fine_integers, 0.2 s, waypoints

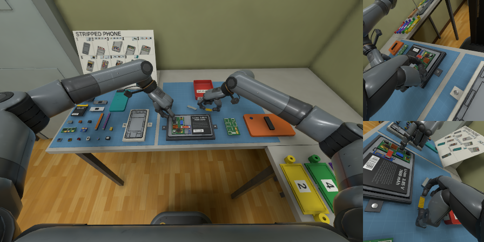R 617 -144 816, -1 0 -100, 39 92 -1, 21, tips 17 20 108, 26 71 109, 6 45 64, -13 42 56. L 556 81 840, 2 3 -100, 38 92 3, 0, tips 35 -77 95, 30 -110 120, 6 -40 65, -13 -38 59. Base. Head 0 52. Camera 124 -1 1338, 62 0 -78, -1 -100 0
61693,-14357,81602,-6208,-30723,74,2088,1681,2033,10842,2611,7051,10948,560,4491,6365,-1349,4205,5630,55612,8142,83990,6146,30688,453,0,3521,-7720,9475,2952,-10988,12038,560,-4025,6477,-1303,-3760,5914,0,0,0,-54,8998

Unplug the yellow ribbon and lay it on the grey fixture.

61913,-14458,80384,-6344,-30736,30,577,1898,3588,10332,2517,5557,10216,560,4493,6356,-1336,4210,5621,55727,8479,83236,6113,30604,962,0,3570,-7719,9479,2852,-9950,12376,560,-3989,6536,-1285,-3754,5958,0,0,-2,-58,8975
